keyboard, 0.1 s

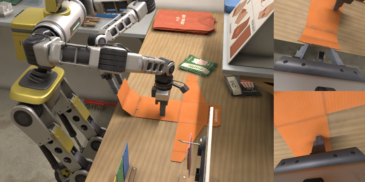R 110 936 1319, 1 100 0, -19 0 -98, 0. L -68 863 1400, 37 92 -7, -20 0 -98, 66. Base. Camera 950, 0 53 85, 100 -1 0

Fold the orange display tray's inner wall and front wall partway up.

L> d16 r6 s3
